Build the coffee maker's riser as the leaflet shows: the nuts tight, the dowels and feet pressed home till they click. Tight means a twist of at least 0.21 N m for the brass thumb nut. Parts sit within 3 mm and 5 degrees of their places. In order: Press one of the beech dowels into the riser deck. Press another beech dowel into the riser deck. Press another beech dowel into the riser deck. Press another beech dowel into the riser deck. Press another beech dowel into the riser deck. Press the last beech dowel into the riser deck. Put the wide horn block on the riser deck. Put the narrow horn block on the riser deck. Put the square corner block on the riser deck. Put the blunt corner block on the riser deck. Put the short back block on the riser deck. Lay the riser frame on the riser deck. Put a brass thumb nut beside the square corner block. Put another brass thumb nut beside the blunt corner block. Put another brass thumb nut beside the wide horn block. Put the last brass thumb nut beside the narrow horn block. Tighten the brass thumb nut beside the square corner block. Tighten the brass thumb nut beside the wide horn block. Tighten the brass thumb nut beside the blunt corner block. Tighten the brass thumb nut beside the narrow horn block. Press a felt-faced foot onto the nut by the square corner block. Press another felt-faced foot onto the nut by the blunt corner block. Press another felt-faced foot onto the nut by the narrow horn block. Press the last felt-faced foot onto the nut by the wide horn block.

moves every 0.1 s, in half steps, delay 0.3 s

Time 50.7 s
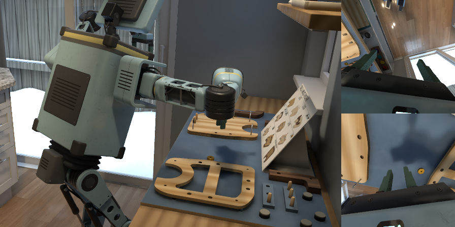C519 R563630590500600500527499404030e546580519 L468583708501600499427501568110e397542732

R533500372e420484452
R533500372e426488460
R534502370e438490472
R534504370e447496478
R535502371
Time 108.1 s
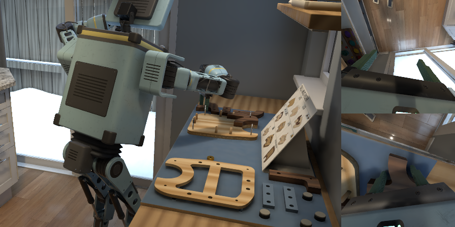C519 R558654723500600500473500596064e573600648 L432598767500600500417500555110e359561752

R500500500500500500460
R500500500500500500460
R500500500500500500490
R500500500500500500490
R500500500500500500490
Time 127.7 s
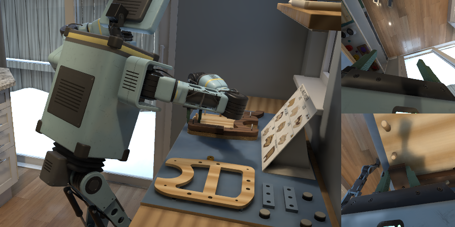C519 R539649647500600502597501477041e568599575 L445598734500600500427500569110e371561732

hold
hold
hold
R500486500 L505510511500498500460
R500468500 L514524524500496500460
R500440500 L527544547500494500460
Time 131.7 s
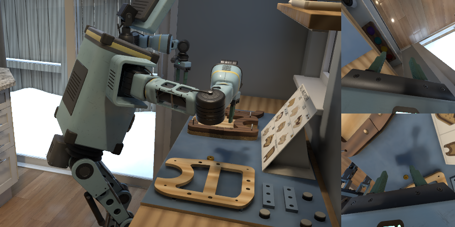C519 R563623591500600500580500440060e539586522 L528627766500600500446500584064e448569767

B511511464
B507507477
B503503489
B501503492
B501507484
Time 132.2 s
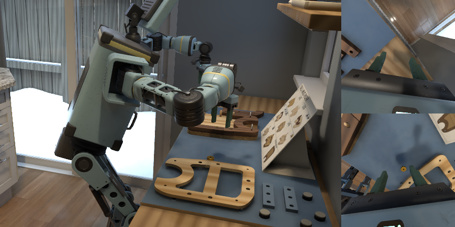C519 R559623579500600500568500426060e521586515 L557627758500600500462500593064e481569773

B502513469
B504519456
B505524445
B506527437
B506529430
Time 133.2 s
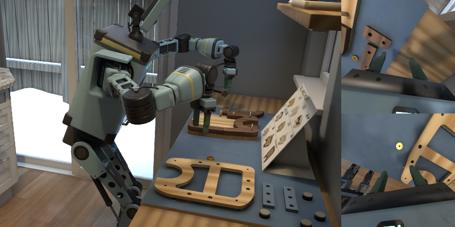C519 R535623564500600500540500408060e482586515 L592627733500600500494500600064e523569773

B505522447
B504518457
B502513470
B501507483
hold
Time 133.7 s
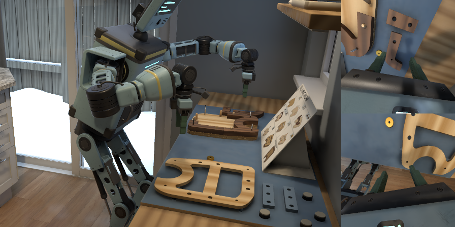C519 R516623559500600500517500402060e451586525 L611627710500600500518500598064e555569765

hold
hold
hold
hold
L494508502
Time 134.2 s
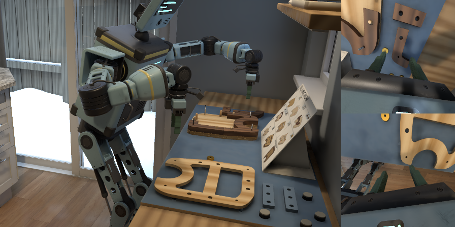C519 R513623558500600500513500401060e444586528 L614627705500600500522500598064e562569761

L487520502
L482538502500502500500
L482552502
L489548502
L497532499
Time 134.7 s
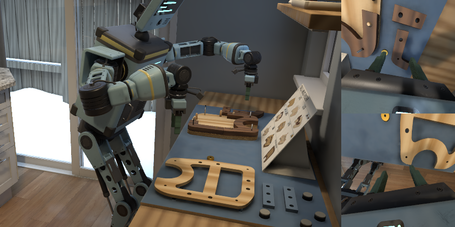C519 R513623558500600500513500401060e444586528 L612630706500600500522500598064e561570762

L500514500
L500504500
hold
hold
L498514501
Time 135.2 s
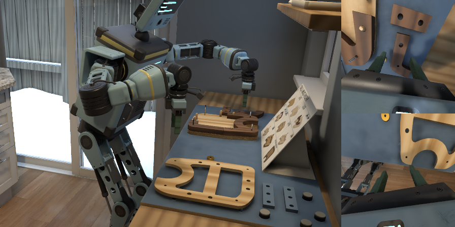C519 R513623558500600500513500401060e444586528 L610639706500600500523500597064e561574764

L496530505
L494548506
L494556506497498499500e499518506
L495552503e499514503
L498536501e500510500
L500518500
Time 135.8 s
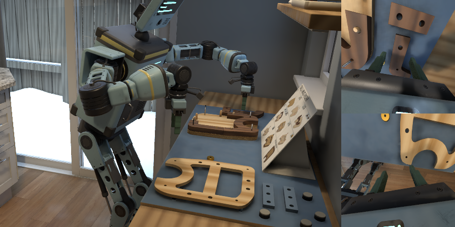C519 R513623558500600500513500401060e444586528 L610645707500600500523500597064e561577765

hold
hold
L500500500500502500460
L500500500500500500460
L502500499500500500460
L502500499500500500460
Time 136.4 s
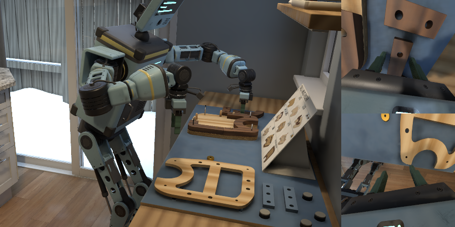C519 R513623558500600500513500401060e444586528 L609653707500600499522501598064e561579765

L500500500500500500490
L500500500500500500490
L500500500500500500490
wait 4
L500484500
L500464500
L500430500
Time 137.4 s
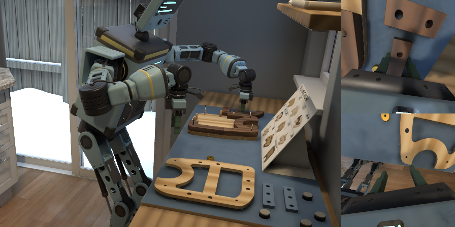C519 R513623558500600500513500401060e444586528 L609653707500600499522501597041e561579764

L497406499502506499500
L488408493502532499500e491462508
L475430488500560500500e495470503
L467460483500580500500e494484506
L463488481500590500500e498496504
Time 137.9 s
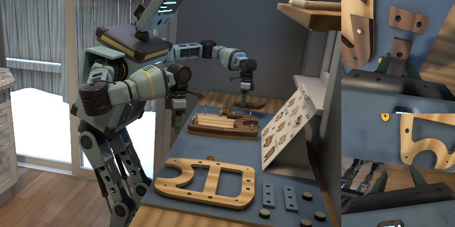C519 R513623558500600500513500401060e444586528 L609637707501600500527500596041e560575766

L461500480501596502500e499504503
L462500479501596502500e500500500
L462498479500594500500
L462500479499594498500
L463500481500594500500
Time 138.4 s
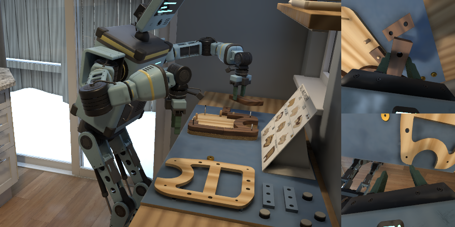C519 R513623558500600500513500401060e445586528 L599630702500600500588500548041e559571767

L463498481500594500500e500498500
L462500479500594500500e503496493
L462500479500596500500e502498496
L462500479500594500500e502500496
L462498479498594501500e503498493
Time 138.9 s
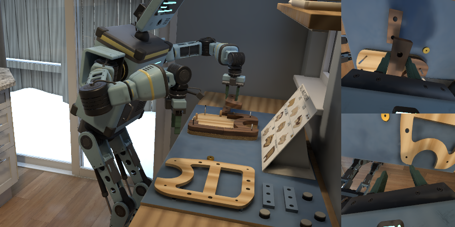C519 R513623558500600500513500401060e444586528 L589630697500600500592500462041e559572767

L462498479498594501500
L462500482500594500500
L466498482500588500500
L470502484500576500500
L479512490500550500500e503498493
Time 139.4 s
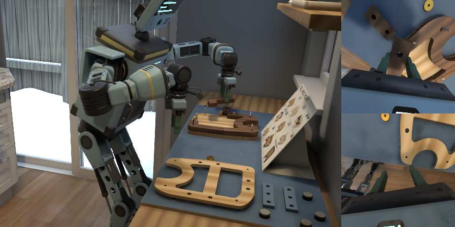C519 R513623558500600500513500401060e444586528 L579630691500600500528500404041e560571765

L489520495500524500500e502502496
L496514498498508501500
L500506500501502502500
hold
L500498500500500500500
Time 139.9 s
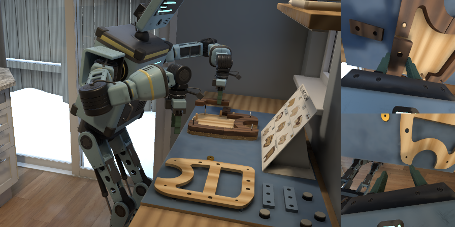C519 R513623558500600500513500401060e444586528 L573633688500600500479500402041e561572763

L498500501
L497508502
L494516506501498502500
L496520505
L498520501
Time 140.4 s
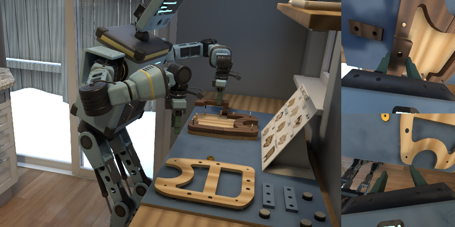C519 R513623558500600500513500401060e445586528 L573633688500600500478500402041e561573763

hold
L499504498
hold
hold
L500512500
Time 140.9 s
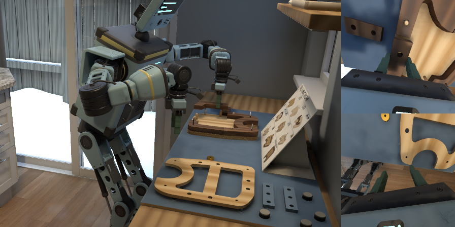C519 R513623558500600500513500401060e445586528 L572637689500600500479500402041e561575764

L500526500
L500540500
L500546500
L500540500
L500526500500500500519
hold
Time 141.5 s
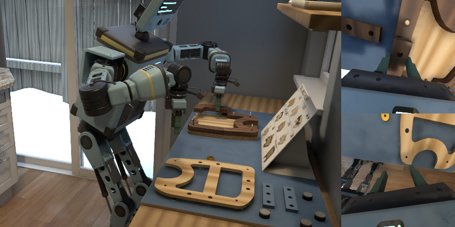C519 R513623558500600500513500401060e445586528 L572643689500600501479501402041e562577763

hold
hold
hold
hold
L500486500e500486500
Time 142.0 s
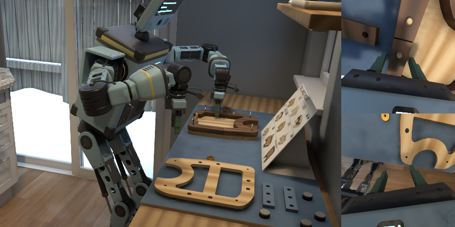C519 R513623558500600500513500401060e444586528 L572649689500600501479501402060e562580763

L500468500
L500438500
L502420503500494500504
L512428521500466500500
L523454538500436500500e481480529
L531478547500420500500e478488536
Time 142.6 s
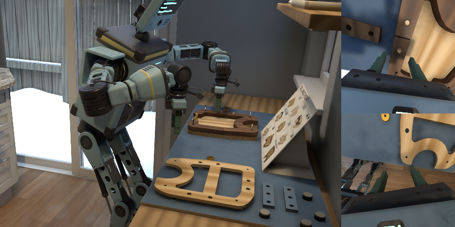C519 R513623558500600500513500401060e445586528 L572639689500600500480500402060e562576763

L533494550500414500500
L533504550501412502500
L533502550500412500500
L533502550500410500500
L532506548502414499500e482504527
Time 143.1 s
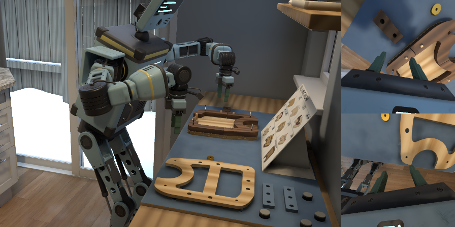C519 R513623558500600500513500401060e444586528 L579631700500600500543500410064e557572772

L529520543502424499500e484500520
L522532533500440500500
L512536518500466500500
L504536507
L500518500
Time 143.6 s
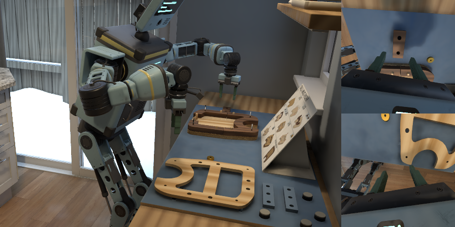C519 R513622558500600500513500401060e444586528 L587633712500600500594500466064e552574779

hold
L500500500
hold
L500502500
L499514498
L497530499
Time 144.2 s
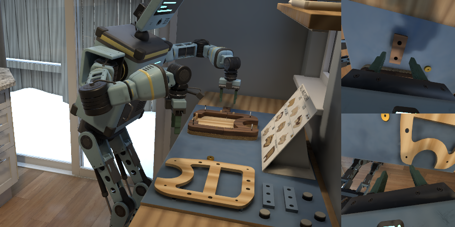C519 R513623558500600500513500401060e444585528 L588639714500600500597500475064e551576780

L498546501500498500500
L498552501
L498548501
L500536500
L499520498
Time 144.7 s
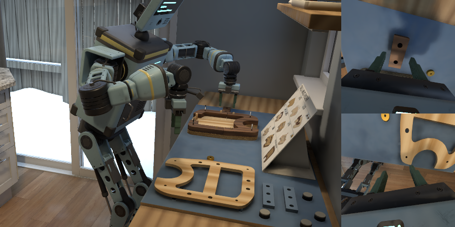C519 R513623558500600500513500401060e444585528 L588647714499600500597501476064e551578780

hold
hold
L500500500500500500460
L500500500500500500460
L500500500500500500460
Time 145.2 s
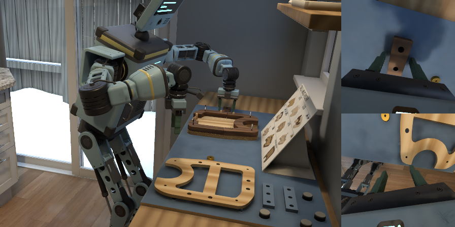C519 R513623558500600500513500401060e444585528 L588653714500600500597500476064e552581779

L500500500500500500460
L500500500500500500490
L500500500500500500490
L500500500500500500490
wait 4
L500484500
L501462502
L501428502e494474506
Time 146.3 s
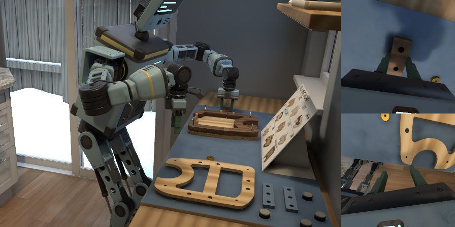C519 R513623558500600500513500401060e444585528 L588653714500600500597500476041e552581779

L496406498500506500500e493464507
L482410481500534500500
L467432464500564500500
L457464454501584502500
L452488450501592502500
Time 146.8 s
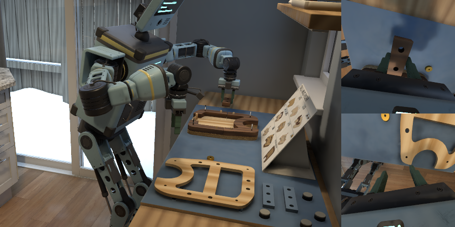C519 R513623558500600500513500401060e445586528 L587637713500600499596500471041e551576781

L450500447500594500500e521492470
L450502447500596500500e521488470
L451500448498596501500
L451500448498596501500
L451500448500596500500
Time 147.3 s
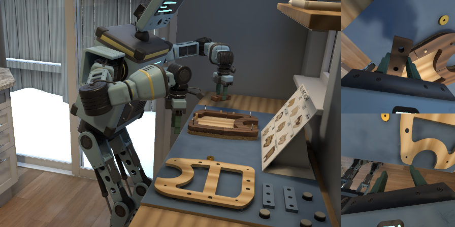C519 R513623558500600500513500401060e444585528 L575630700500600500544500410041e555573775

L451500448500596500500e525494450
L451500448500596500500e522488447
L450498447500596500500
L450498447498596501500
L451502448499596503500
